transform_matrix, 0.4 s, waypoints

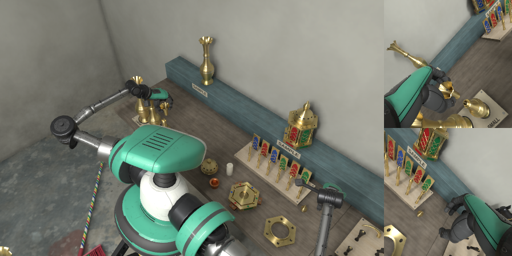R 499 -367 172, 0 0 -100, 98 20 0, 39, tips 15 20 125, 24 74 126, 6 74 125, -10 40 66, -21 39 60. L 377 428 208, 13 1 -99, -96 24 -12, 21, tips 15 -27 124, 23 -64 125, 6 -62 125, -10 -43 56, -22 -42 51. Base. Camera -189 -515 1208, 42 55 -73, 75 -66 -7
right matrix: -0.196 0.981 0.002 0.499 0.981 0.196 0.003 -0.367 0.003 0.003 -1.000 0.172; gripper: 0.039; thumb: 0.015 0.020 0.125; index: 0.024 0.074 0.126; middle: 0.006 0.074 0.125; ring: -0.010 0.040 0.066; little: -0.021 0.039 0.060
left matrix: -0.235 -0.964 0.127 0.377 -0.971 0.239 0.013 0.428 -0.043 -0.120 -0.992 0.208; gripper: 0.021; thumb: 0.015 -0.027 0.124; index: 0.023 -0.064 0.125; middle: 0.006 -0.062 0.125; ring: -0.010 -0.043 0.056; little: -0.022 -0.042 0.051
base: 0.000 0.000 0.000

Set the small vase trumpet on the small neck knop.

right matrix: -0.196 0.981 0.002 0.499 0.981 0.196 0.003 -0.367 0.002 0.003 -1.000 0.172; thumb: 0.015 0.019 0.125; middle: 0.006 0.073 0.125; ring: -0.010 0.041 0.065
left matrix: -0.394 -0.910 0.129 0.356 -0.918 0.397 0.001 0.424 -0.052 -0.118 -0.992 0.207; gripper: 0.006; thumb: 0.016 -0.040 0.121; index: 0.022 -0.057 0.123; middle: 0.006 -0.057 0.123; ring: -0.010 -0.043 0.055; little: -0.021 -0.042 0.051
